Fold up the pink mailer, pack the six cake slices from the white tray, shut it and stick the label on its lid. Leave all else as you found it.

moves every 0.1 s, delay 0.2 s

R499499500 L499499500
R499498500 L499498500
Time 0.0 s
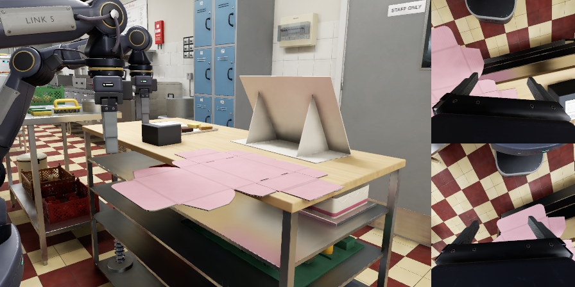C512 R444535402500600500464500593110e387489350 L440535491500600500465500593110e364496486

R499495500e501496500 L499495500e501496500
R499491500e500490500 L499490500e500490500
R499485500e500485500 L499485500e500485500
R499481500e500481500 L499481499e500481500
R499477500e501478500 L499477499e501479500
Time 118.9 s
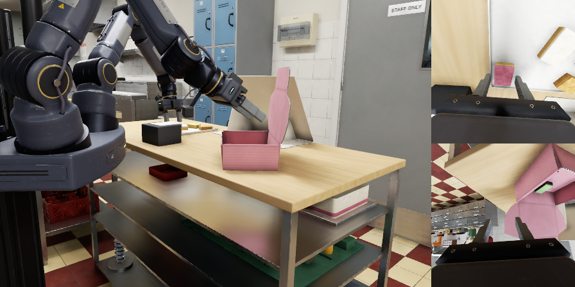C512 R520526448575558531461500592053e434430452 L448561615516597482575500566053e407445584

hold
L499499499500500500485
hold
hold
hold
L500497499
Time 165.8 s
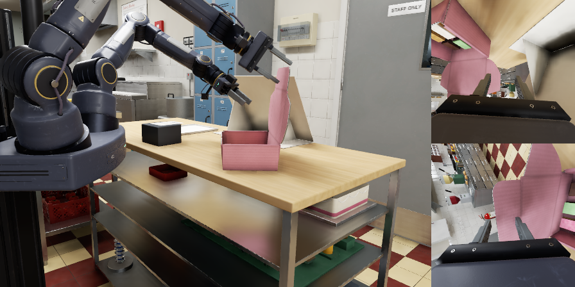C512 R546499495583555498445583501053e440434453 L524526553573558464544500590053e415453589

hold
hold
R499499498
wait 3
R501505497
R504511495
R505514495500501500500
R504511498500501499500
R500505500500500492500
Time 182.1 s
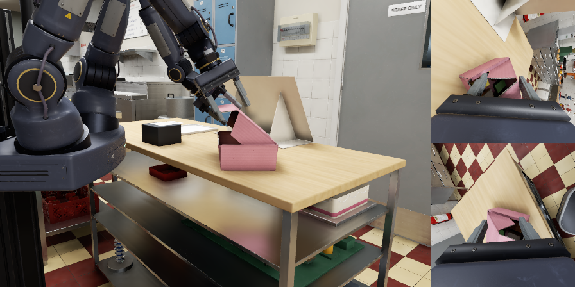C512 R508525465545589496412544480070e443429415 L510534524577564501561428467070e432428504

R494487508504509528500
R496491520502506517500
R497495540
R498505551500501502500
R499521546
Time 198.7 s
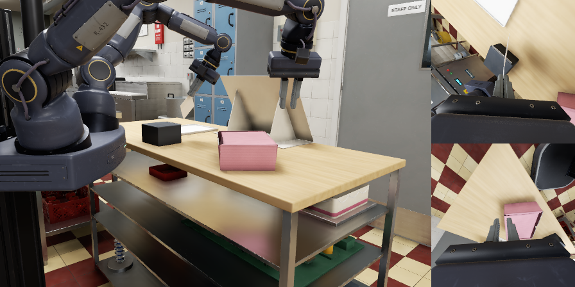C512 R539520449499593537400500498016e467455398 L472520568446584506577552464000e429439568

L550504453517546507500e554517450
L547506444519546508500e549513431
L543506438521545509500e539509414
L538507429523545509500e531513409
L532507423525543507500e519517405
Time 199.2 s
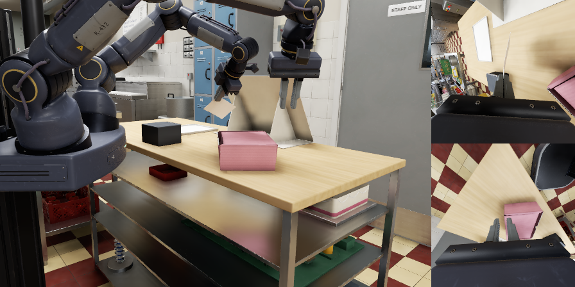C512 R539520449499593537400500498016e467455398 L498523545467567567526574438000e455447547

L524510418525541506500e505519398
L517510420525537504500e491520399
L508510432521530502500e487523420
L503511440519525501500e484524434
L499511455514519500500e484521449
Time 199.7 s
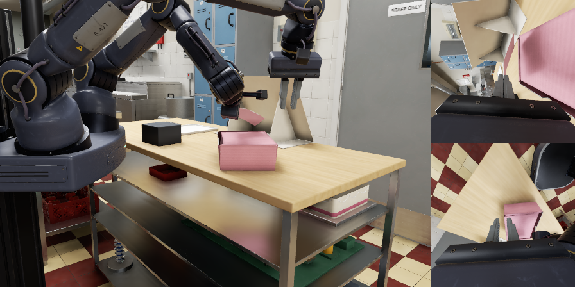C512 R539520449499593537400500498016e467455398 L511527505521530593483595474000e461455498

L498510466510514500500e486517464
L497507480506508500500
L498503492502503500500
hold
hold
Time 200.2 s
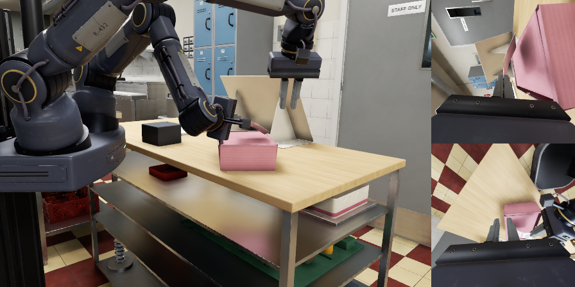C512 R539520449499593537400500498016e467456398 L511532486545511589479598498000e453465474

hold
hold
hold
L499500503
hold
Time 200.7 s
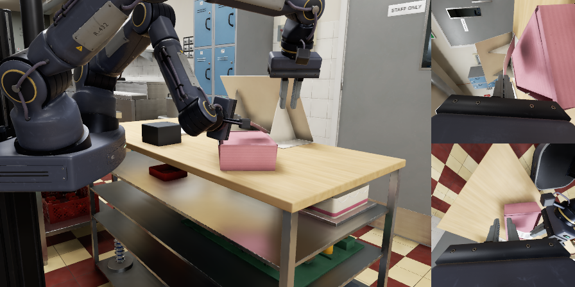C512 R539520449499593537400500498016e467456398 L511532486545512589479598498000e453465474

hold
hold
R496503512 L497507502
R494507523 L495516502500499500500
R491511536 L494522502
R489513543 L495521502500499500500
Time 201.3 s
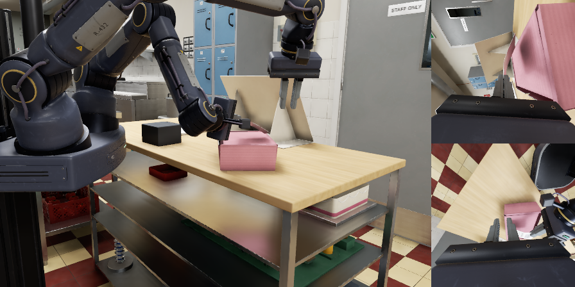C512 R539520450499593537400500498016e467455399 L511533487545512589479598497000e453465474

R487514547 L495521502500499500500
R487514547 L495519501
R488514547 L496512500
R488514548
R488514546500499500500 L499499501
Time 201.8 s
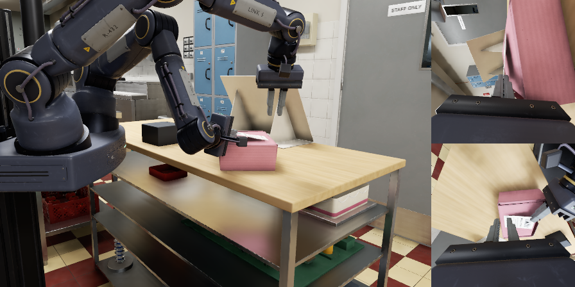C512 R534527471499593537400500498016e470456408 L509544487543512589479598498000e455473471

R487516545
R487525533
R487534520
R490535508
R494527503
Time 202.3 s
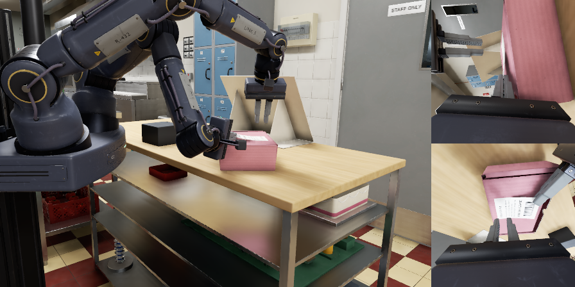C512 R529536493499593537400500497016e474460421 L508545487543512589479598497000e455474471

R498514500
R499505500
hold
hold
L499498501500500499514
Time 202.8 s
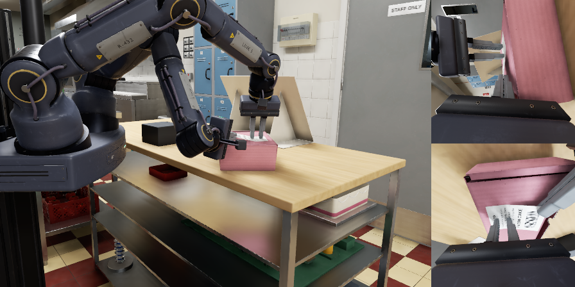C512 R526547495499593537400500497016e476463422 L508545487543512589479598497000e455474471

L498496499
L493494490
L486492480500500500500e487497487
R500502501 L475490477495503501500e478482486
L468487486489505500500e477464498
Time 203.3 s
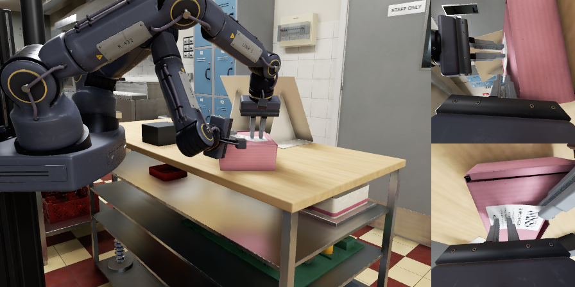C512 R526547495498593537400499497016e476463422 L508544486543512589480598497014e455473471

L463486503483508500500
L460487514480509501500
L464489518482509501500
R499501501 L471492515485507501500
R494495500 L483495509491504500500
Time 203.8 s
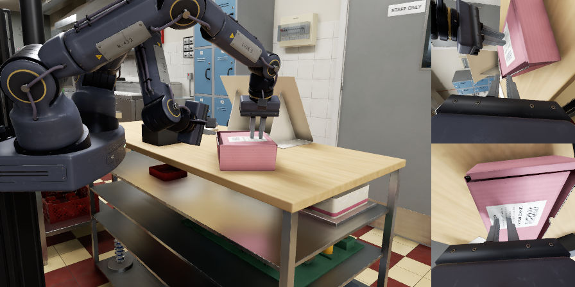C512 R526547495499593537400500497015e476463422 L492538482552530580477595479014e444454473

R487489500
R471489500
R459495499
R465506499
R482513499
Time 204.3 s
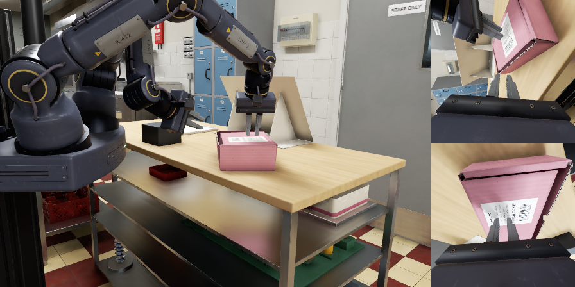C512 R521545495499593537400500497016e473459420 L485536486558541571475591468014e440443481

R494511500
R498504500500500500500
hold
hold
hold
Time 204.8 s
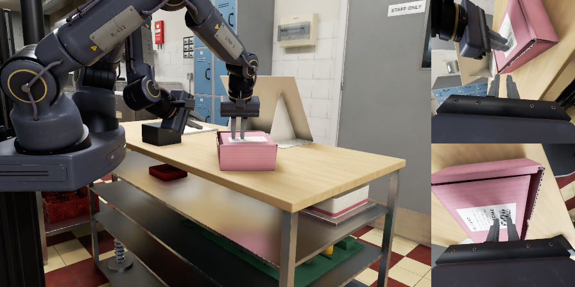C512 R512548495499593537400500497016e471455418 L485536486557541571475591468014e440444481

hold
L499499500
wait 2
R499486497500500501540 L499499500500500500540
R501471491500500501540 L499499502499499500540
R508464473500500500540 L494496510496494499540
R513471455500500500540e489492465 L490493522491489498540
R517479441500500500540 L489490537486481496540
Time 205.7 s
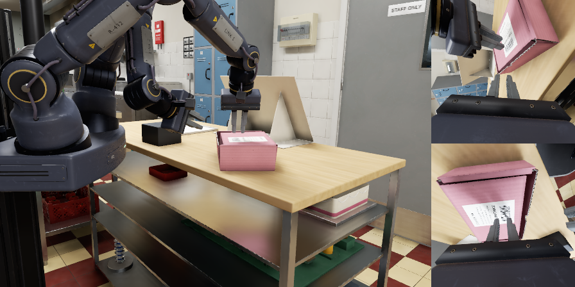C512 R512540492499593537400500497023e469453416 L484536487556541571475591467014e440443481

R517482438 L491489548481474493527
R517483438 L497488558477466490500
R517484439 L504486564475461487500
R516485443 L511486564475458485500
R514486448 L517485562476457482500
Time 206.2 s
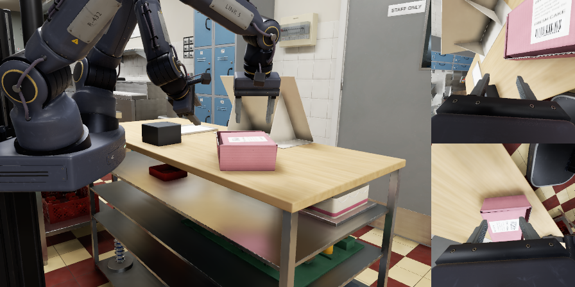C512 R521530462499593537400500497070e462449398 L482530509530560574507576436059e439433501

R510489461 L522485557479458481500
R508492471 L528483555481458479500
R504496485 L532482551483459478500
L534480549484460477500
L535478547485463476500
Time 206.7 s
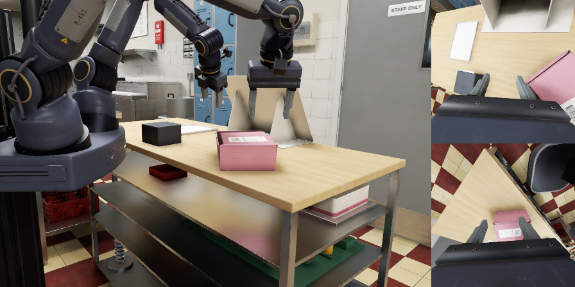C512 R527525440499593537400500497070e458450389 L493523539503582557575535445059e434427529

L536475547486463474500
L537472547488464474500
R499499500 L537469547488466473500
L534467546489469473500
L531465545490471474500
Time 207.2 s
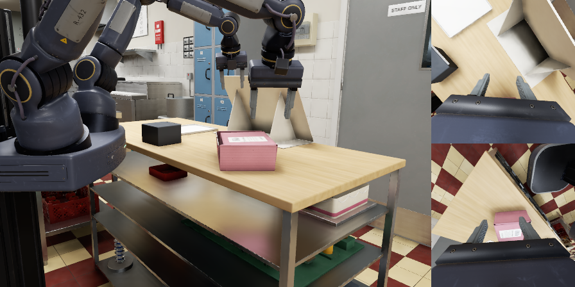C512 R527525440499593537400500497070e458450388 L513510563510593536599488504059e433429540

L526467540492475477500
L522470535493480480500
L515477526495486485500
L511485520496489488500
L509502513
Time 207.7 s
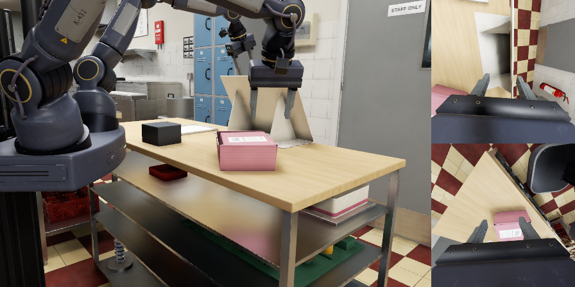C512 R527525440499593537400500497070e458450388 L528494583533589530575456549059e433430547

L508514510500498498500
L506515505
hold
L498500500
L498499500
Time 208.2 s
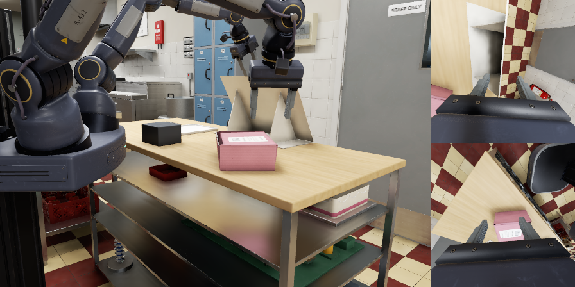C512 R527525440499593537400500497070e458450388 L532497589537588531568452556059e436433549

hold
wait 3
L498499499
hold
hold
hold
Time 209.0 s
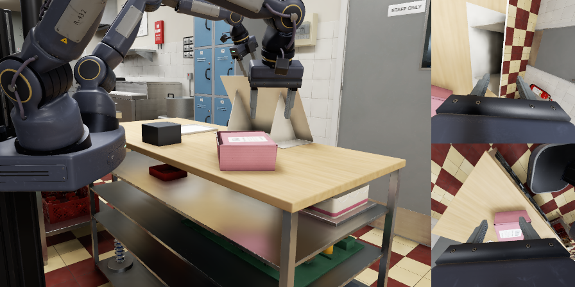C512 R527525440499593537400500497070e458450388 L532497589537588531568452556059e436433549

L503508502500500500480
L506517505
L509524508
L510525510
L509524509
L508519507500500499500
